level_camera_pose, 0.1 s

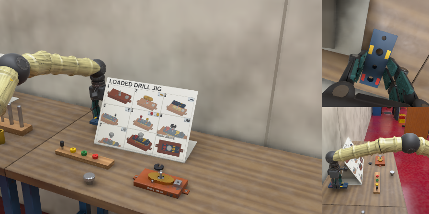R -265 816 1710, 7 100 -2, -91 7 41, 50. Base. Camera 875, 1 41 91, 100 -2 0
R434704678507600498409507541050 B500500500

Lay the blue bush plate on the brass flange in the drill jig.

R430691675507600498408507539040
